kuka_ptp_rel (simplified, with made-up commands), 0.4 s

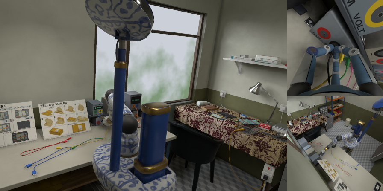R joints 11 70 -17 83 -21 -42 90, 761 -225 45, 90 -13 -42, 6 -91 41, 2, tips 0 -12 145, 3 2 142, -9 9 145. Torso joints 529. Base. Camera -876 666 818, 75 -61 -26, -61 -79 9

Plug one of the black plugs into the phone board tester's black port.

PTP_REL {A1 0.01, A2 -0.47, A3 -0.02, A4 1.12, A5 -0.02, A6 -0.48, A7 -0.19}
GRIP(0.0)
